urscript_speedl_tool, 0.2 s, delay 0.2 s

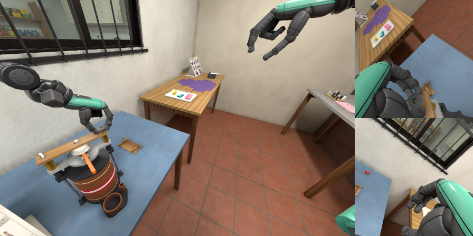R 235 21 384, -28 94 21, -75 -35 56, 30, tips 15 24 124, 24 69 126, 6 69 125, -10 40 66, -22 39 59. L -256 274 327, -1 100 0, -58 -1 -82, 20, tips 15 -27 124, 24 -61 125, 6 -63 125, -10 -43 56, -22 -42 51. Base. Head -19 27. Camera 570, 2 56 83, 100 -4 0

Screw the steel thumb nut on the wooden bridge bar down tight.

speedl(in_tool([0.000, 0.000, 0.000, 0.00, 0.00, 0.00]), a=5) # right
rq_move(174) # right
set_thumb([0.000, 0.000, 0.000]) # right
set_index([0.000, 0.000, 0.000]) # right
set_middle([0.000, 0.000, 0.000]) # right
set_ring([0.000, 0.000, 0.000]) # right
set_little([0.000, 0.000, 0.000]) # right
speedl(in_tool([0.006, 0.003, 0.000, 0.01, 0.00, 1.88]), a=5) # left
rq_move(241) # left
set_thumb([0.000, 0.000, 0.000]) # left
set_index([0.000, 0.000, 0.000]) # left
set_middle([0.000, 0.000, 0.000]) # left
set_ring([0.000, 0.000, 0.000]) # left
set_little([0.000, 0.000, 0.000]) # left
set_base([0.000, 0.000, 0.00])
set_head([0.00, 0.00])
